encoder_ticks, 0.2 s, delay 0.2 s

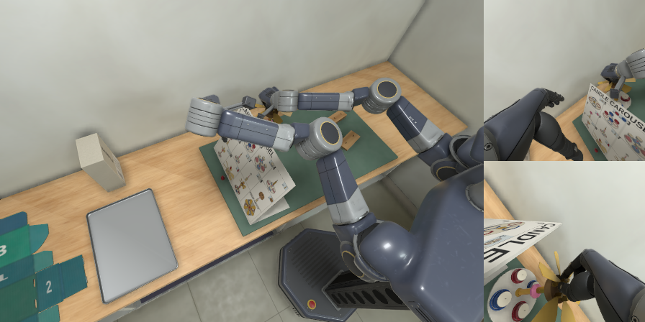R joints -7 98 -105 45 60 -75 54, 689 -11 219, 9 -35 -93, 99 -3 11, 0, tips 13 40 124, 16 54 126, 7 45 63, -10 43 56, -22 42 51. L joints -9 111 75 60 -55 -107 -57, 601 291 418, 2 -23 -97, -93 35 -10, 96, tips 15 12 123, 21 -106 124, 4 -106 125, -13 -107 122, -28 -104 102. Torso joints 566. Base. Camera 198 537 981, 39 -33 -86, -60 -80 4
1967,3168,853,2557,2727,1192,2666,0,13,40,124,16,54,126,7,45,63,-10,43,56,-22,42,51,1951,3316,2900,2725,1422,833,1404,96,15,12,123,21,-106,124,4,-106,125,-13,-107,122,-28,-104,102,566,0,0,2048

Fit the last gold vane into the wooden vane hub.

2068,3187,863,2699,2740,1301,2585,0,21,49,121,18,44,121,7,45,64,-10,43,55,-22,42,52,1951,3316,2900,2725,1422,833,1404,96,15,12,123,21,-106,124,4,-106,125,-13,-107,122,-28,-104,102,566,0,0,2048
